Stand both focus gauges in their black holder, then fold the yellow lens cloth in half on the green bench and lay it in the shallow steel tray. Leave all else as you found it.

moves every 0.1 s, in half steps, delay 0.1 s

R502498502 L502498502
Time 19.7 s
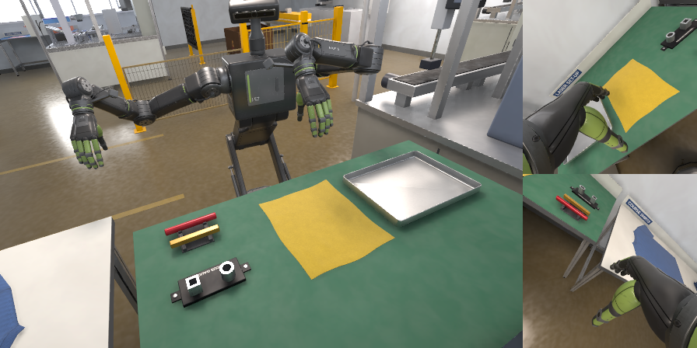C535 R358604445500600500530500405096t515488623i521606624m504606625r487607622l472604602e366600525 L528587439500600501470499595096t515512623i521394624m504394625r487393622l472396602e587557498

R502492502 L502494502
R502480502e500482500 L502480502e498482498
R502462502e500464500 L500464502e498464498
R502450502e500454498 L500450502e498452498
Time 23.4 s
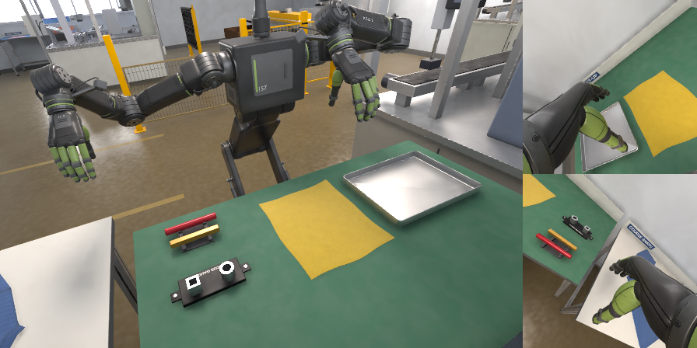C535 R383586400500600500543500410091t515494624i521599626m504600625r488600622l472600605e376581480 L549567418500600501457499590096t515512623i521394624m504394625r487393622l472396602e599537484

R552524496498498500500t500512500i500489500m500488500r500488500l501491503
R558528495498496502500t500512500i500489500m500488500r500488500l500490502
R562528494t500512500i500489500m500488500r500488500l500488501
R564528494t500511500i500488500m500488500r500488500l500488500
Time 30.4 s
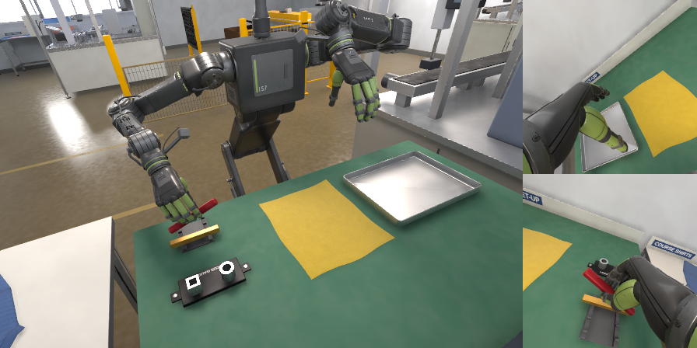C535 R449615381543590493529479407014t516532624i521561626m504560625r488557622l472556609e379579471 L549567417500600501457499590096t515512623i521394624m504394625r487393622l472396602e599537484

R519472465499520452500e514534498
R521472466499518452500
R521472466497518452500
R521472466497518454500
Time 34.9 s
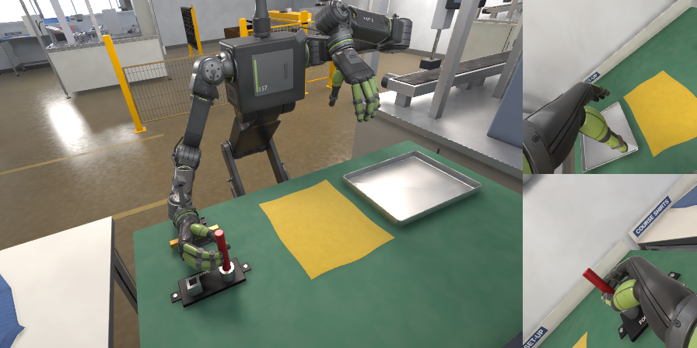C535 R468617350591507460461488409014t515532624i521561626m504560625r488557622l472556609e422623466 L549567417500600501457499590096t515512623i521394624m504394625r487393622l472396602e599537484

hold
R503496504
hold
Rt501522492i500486496m500494498
Rt500509497i500494498m500498499r500499499
Rt500499500i500501500m500501500r500501500l500501500
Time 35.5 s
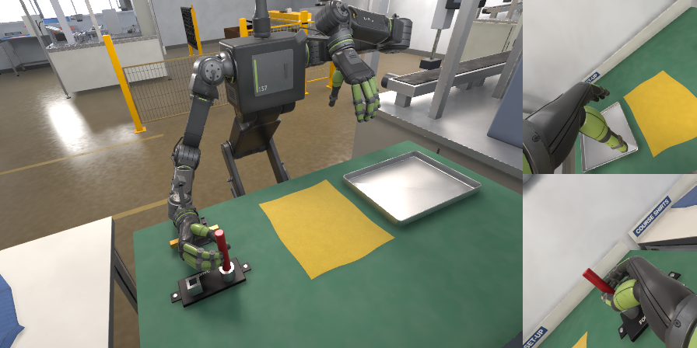C535 R468617350591507460461488409014t515532624i521561626m504560625r488557622l472556609e422623466 L549567417500600501457499590096t515512623i521394624m504394625r487393622l472396602e599537484

Rt500497500i499503500m500503500r500503500l500503500
Rt500496500i499505500m500505500r500505500l500505500
Rt500493500i500508500m500508500r500509500l500514500
Rt500495500i500505500r500509500
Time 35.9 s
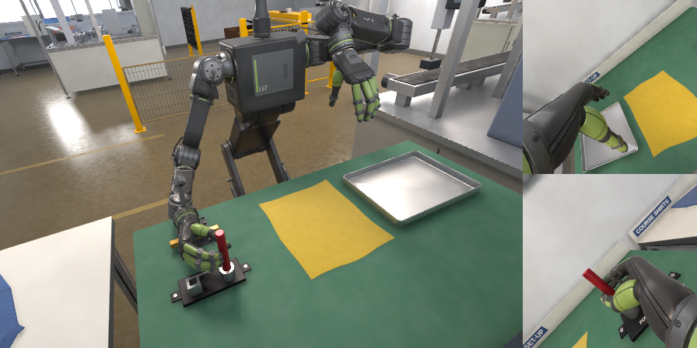C535 R468617350591507460461488409021t515528624i521565626m504563625r487560622l472559609e422623466 L549567417500600501457499590096t515512623i521394624m504394625r487393622l472396602e599537484

Rt500498500r500507500
Ri500500499l500503500
hold
R501498504
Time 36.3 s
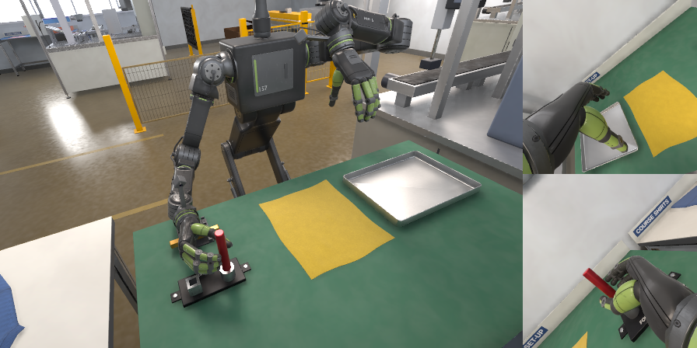C535 R468617350591507460461488409031t515524624i521569626m504570626r487570622l472571609e422623466 L549567417500600501457499590096t515512623i521394624m504394625r487393622l472396602e599537484

hold
hold
R500496502
hold
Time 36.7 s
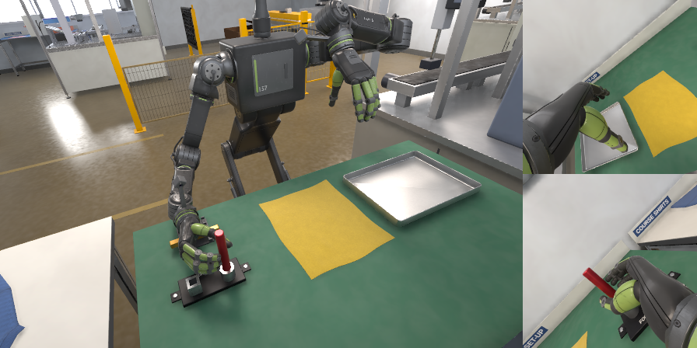C535 R468617351591507460461488409031t515524624i521569625m504570626r487570622l472571609e422623466 L549567417500600501457499590096t515512623i521394624m504394625r487393622l472396602e599537484

hold
hold
R481488511t500499500i500501500m500501500r500501500l501501500
R461480522
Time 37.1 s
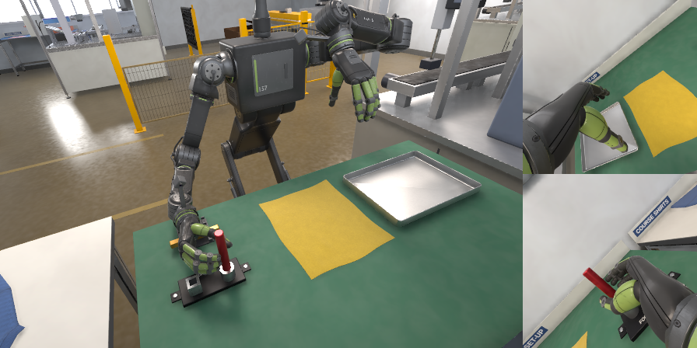C535 R468617351591507460461488409031t515524624i521570625m504570626r487570622l472572609e422623466 L549567417500600501457499590096t515512623i521394624m504394625r487393622l472396602e599537484

R444476531500496510500l500501500
R443476537499492522500
R459482535500488536500
R481492531501484548500
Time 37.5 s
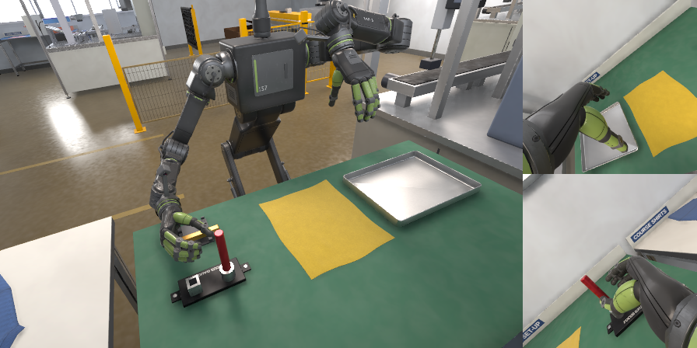C535 R456613357591517463465483408032t515523624i521570625m504571626r487571622l472573609e410619471 L549567417500600501457499590096t515512623i521394624m504394625r487393622l472396602e599537484

R490496528502482554500
R494496529503482556500
R494496529500482555500
R494496529500480555500
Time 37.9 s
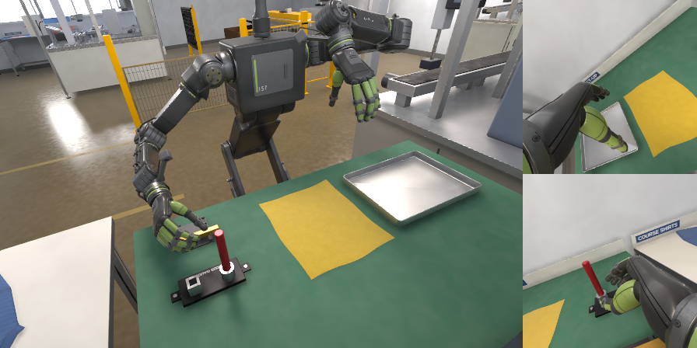C535 R454614363581553475486475404032t515523624i521570625m504571626r487571622l472573609e392603470 L549567417500600501457499590096t515512623i521394624m504394625r487393622l472396602e599537484

R494496529502480554500
R496496529502482554500
R496498529500482555500
R497500531500482555500e480424477
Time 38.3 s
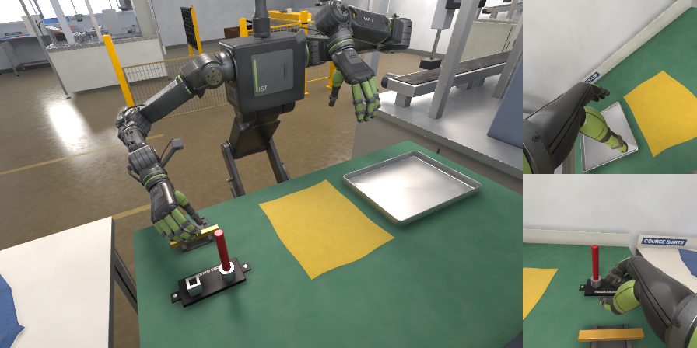C535 R451615369556581485510475404032t515523624i521570625m504571626r487571622l472573609e384587466 L549567417500600501457499590096t515512623i521394624m504394625r487393622l472396602e599537484

R497500531500482555500e488428474
R499500531502482554500
R499500531502482554500
R499504531500482555500
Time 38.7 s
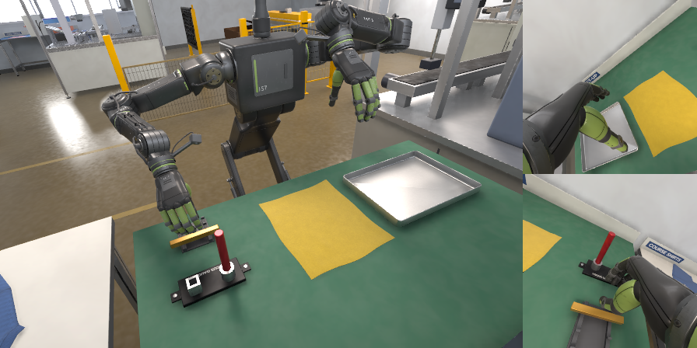C535 R449616375521597491532484407032t515523624i521570625m504571626r487571622l472573609e381573461 L549567417500600501457499590096t515512623i521394624m504394625r487393622l472396602e599537484

R498518529500482553500
R500532524501484544500
R500540516502490526500
R502538510502496510500
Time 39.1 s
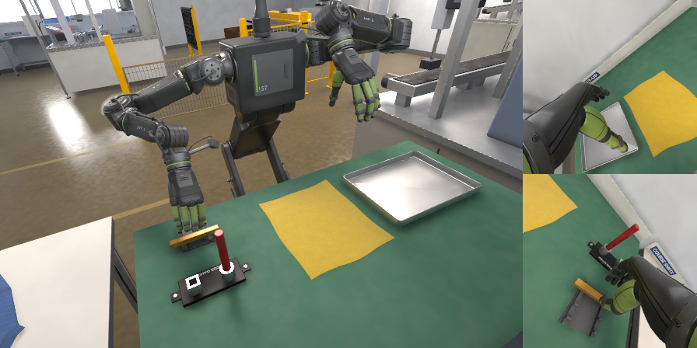C535 R447622381487599491546498411032t515523624i521570625m504571626r487571622l472573609e384574456 L549567417500600501457499590096t515512623i521394624m504394625r487393622l472396602e599537484

R501522506
hold
R502498502
hold
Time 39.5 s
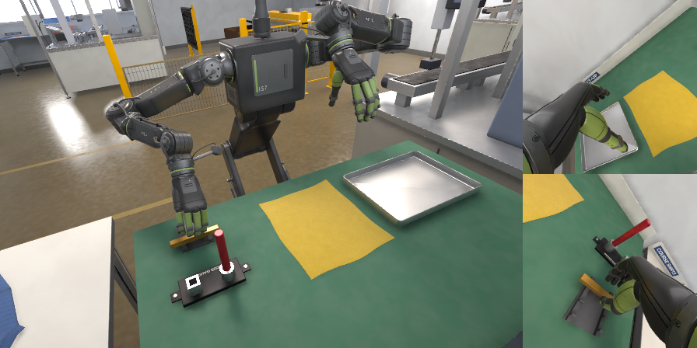C535 R447626381485599492547500411032t515523624i521570625m504571626r487571622l472573609e385577456 L549567417500600501457499590096t515512623i521394624m504394625r487393622l472396602e599537484

hold
R500508502498500502500
R498520502
R498526502
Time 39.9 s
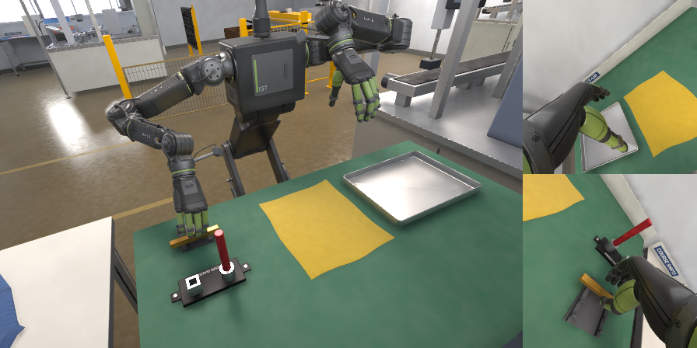C535 R447628381484598491547500412032t515523624i521570625m504571626r487571622l472573609e385578456 L549567417500600501457499590096t515512623i521394624m504394625r487393622l472396602e599537484

R500526500500502500500
R500524500
R500520502
R500510502
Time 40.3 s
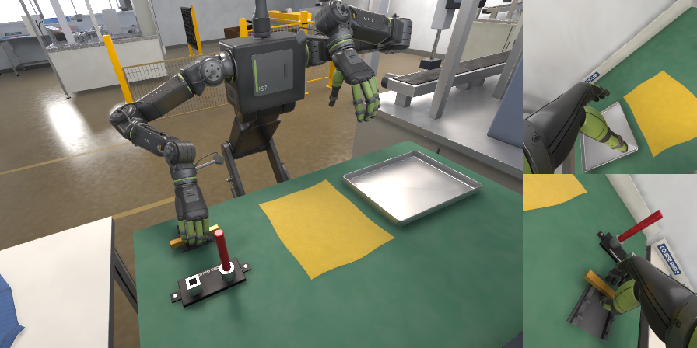C535 R447634381484598492546500411032t515523624i521570625m504571626r487571622l472573609e386581457 L549567417500600501457499590096t515512623i521394624m504394625r487393622l472396602e599537484

R500502502
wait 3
Rt500505500i500496500m500494500r500495500l500495500
hold
Rt500505500i500496500m500494500r500495500l500495500
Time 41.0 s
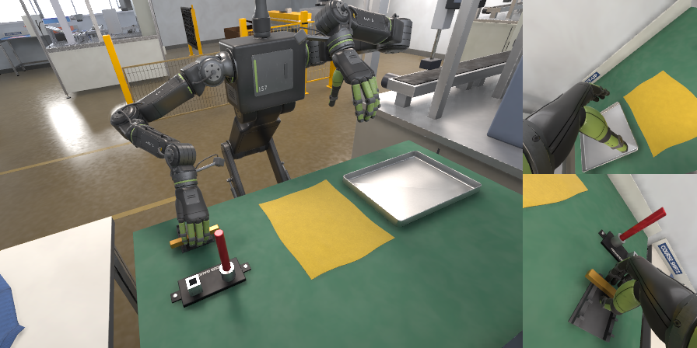C535 R447635381484598492546500411030t515524624i521570625m504569626r487570622l472571609e386582457 L549567417500600501457499590096t515512623i521394624m504394625r487393622l472396602e599537484

Rt500504500i500496500m500494500r500495500l500494500
Rt500504500i500496500m500494500r500495500
Rt500504500i500496500m500494499r500495500l500494500
Rt500504500i500496500m500494499r500495500l500494500
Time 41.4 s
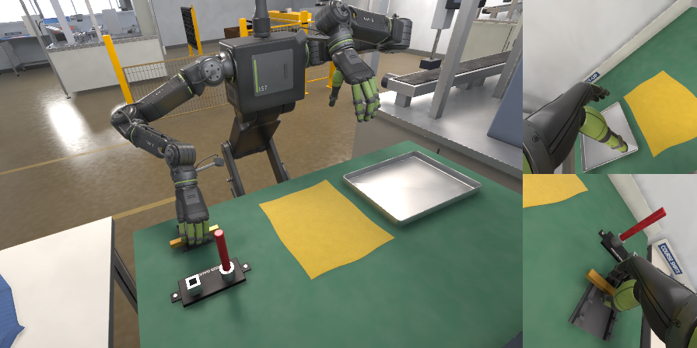C535 R447635381484598492546500411017t515530624i521564625m504561626r487563622l472564609e386582457 L549567417500600501457499590096t515512623i521394624m504394625r487393622l472396602e599537484

Rt499500500i500496500m500499500r500495500l501494500
Ri500496500r500495500l501494500
Ri500495500r500495500l500495500
Rt501508498i500498499m500497499r500497500l500499500
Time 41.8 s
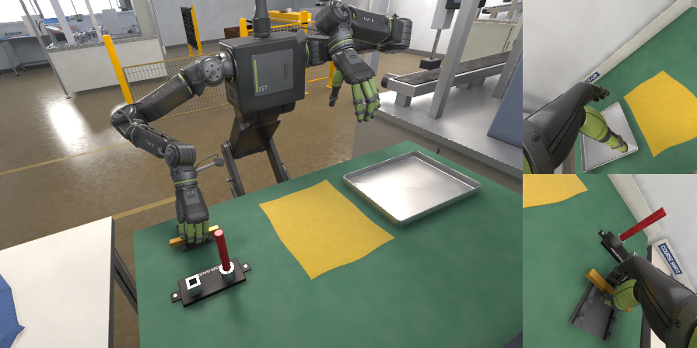C535 R447635381484598492546500411013t515531625i521560625m504559626r487557622l473556609e386582457 L549567417500600501457499590096t515512623i521394624m504394625r487393622l472396602e599537484

Rt502519495i500495498m500495498r500498499
Rt503527490i500491496m500493497r501496499
Rt502526490i499488495m500493497r501496498
R500494502i499485495m501491497l500499500
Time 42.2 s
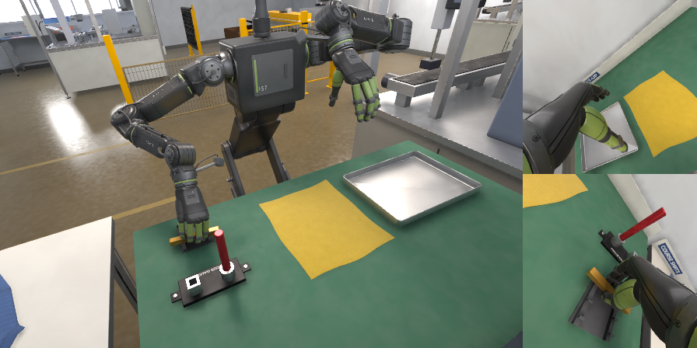C535 R447635381484598492546500411010t516534624i521560625m504557625r487555622l473555609e386582457 L549567417500600501457499590096t515512623i521394624m504394625r487393622l472396602e599537484

R500474502i499485494m501491496
R500450500498502498500
R499440494494510487500t500525490m500492496r500498499
R496440488490518475500
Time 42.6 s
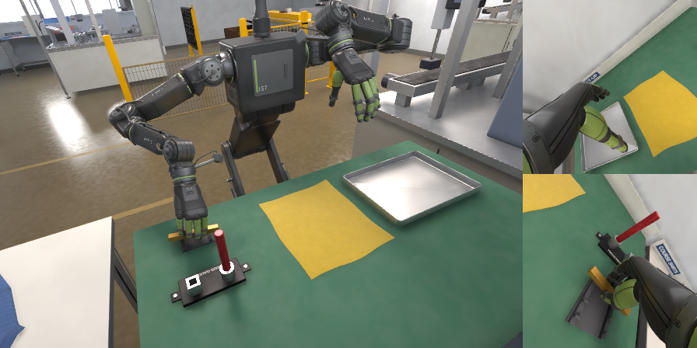C535 R447630380485598491545499411009t517534624i520560625m504556625r488553621l472554609e385579456 L549567417500600501457499590096t515512623i521394624m504394625r487393622l472396602e599537484

R491452483485526466500
R493464479482528460500e480474525
R495470479481528458500e488514530
R493472479481530458500
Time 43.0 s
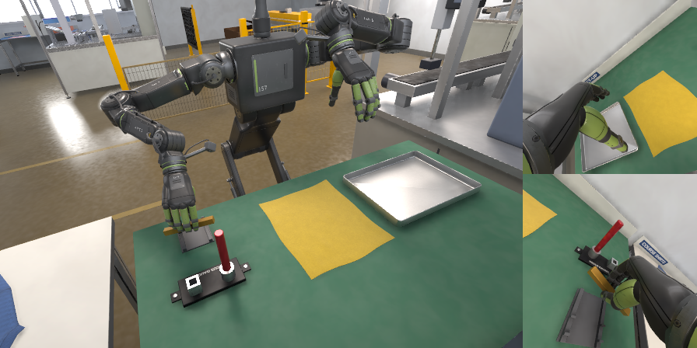C535 R446620376506598482528481406009t517534624i520560625m504556625r487553621l472554609e381571460 L549567417500600501457499590096t515512623i521394624m504394625r487393622l472396602e599537484

R491472479481530458500
R493472479481530458500
R495474479481532458500t499525490
R497474480480530461500
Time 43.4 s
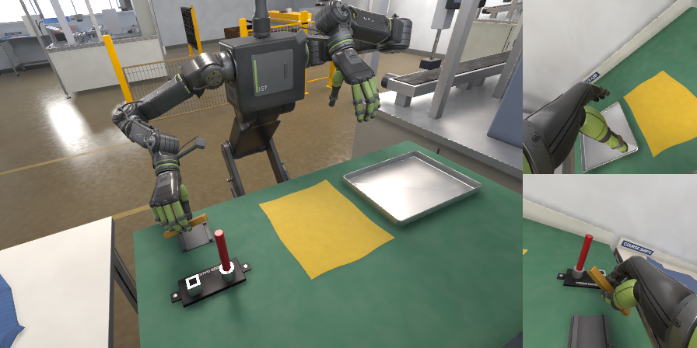C535 R446614370530589466498465406009t517534624i520560625m504556625r487553621l472554609e382587469 L549567417500600501457499590096t515512623i521394624m504394625r487393622l472396602e599537484

R497474480480530461500
R497474478481530458500
R497474478481530458500
R499476480482530460500
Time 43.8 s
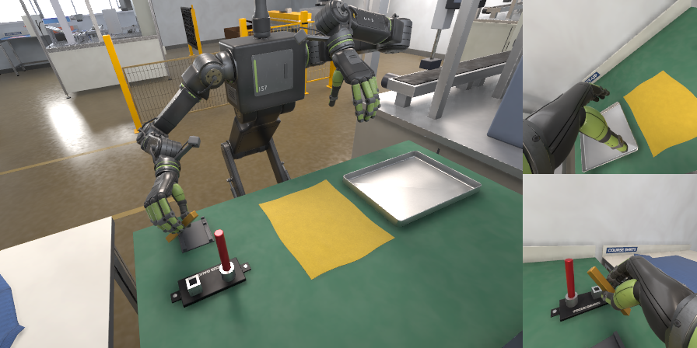C535 R445609364545571446465458416009t516534624i520560625m504556625r487554621l472554609e394607474 L549567417500600501457499590096t515512623i521394624m504394625r487393622l472396602e599537484

R499476480481530458500
R500476476479530459500
R505482469479530459500
R512494460481530458500e641544480
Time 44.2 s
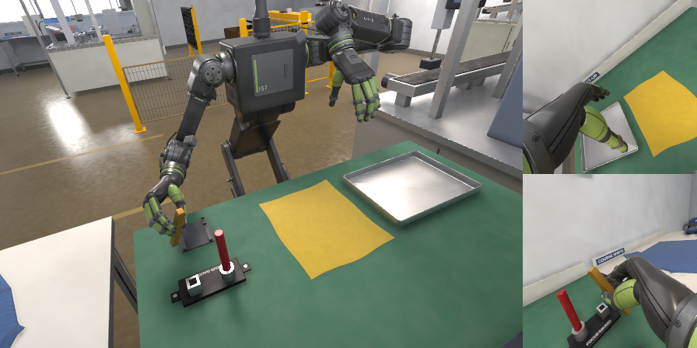C535 R444603358549547427435463433009t516534624i520560625m504556625r487554621l472554609e415624476 L549567417500600501457499590096t515512623i521394624m504394625r487393622l472396602e599537484

R521506450482528460500t498525490e643526470
R526514445484526464500e634510465
R527516453488520472500e604498468
R519510467491514481500e571492475
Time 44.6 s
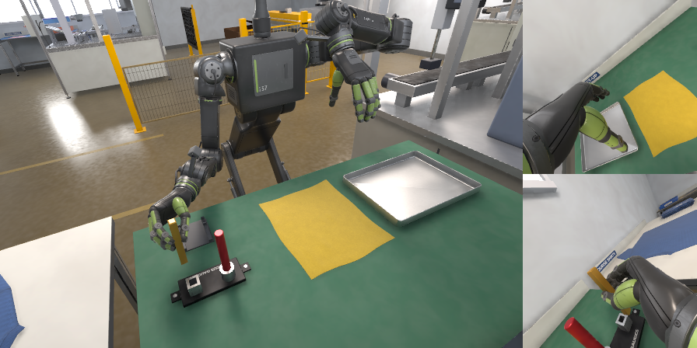C535 R448604347543523413415479452009t516534624i520559625m504557625r487554621l472554609e445630470 L549568417500600501457499590096t515512623i521394624m504394625r487393622l472396602e599537484

R510504484495508491500e538494486
hold
R498496502
hold
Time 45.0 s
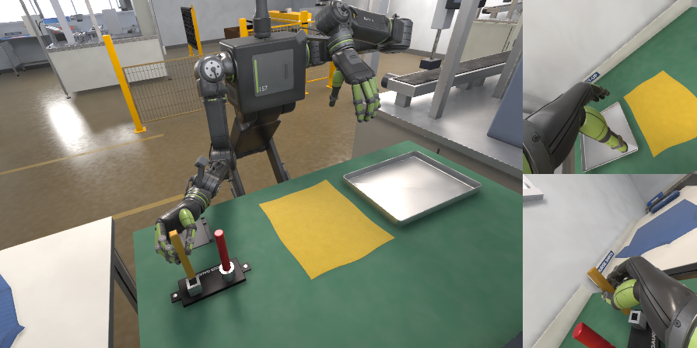C535 R450606342539515409410485459009t516534624i520559625m504557625r487554621l472554609e454629467 L549567417500600501457499590096t515512623i521394624m504394625r487393622l472396602e599537484

hold
hold
R502502502500496502500
R502510502501490504500
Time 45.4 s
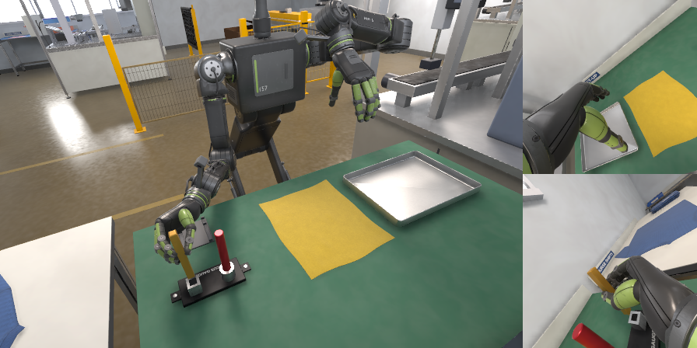C535 R450606342539515409410485459009t516534624i520559625m504557625r487554621l472554609e454629467 L549567417500600501457499590096t515512623i521394624m504394625r487393622l472396602e599537484

R500514502499488506500
R500514502499486506500
R500512502499488504500
R500510502501490504500
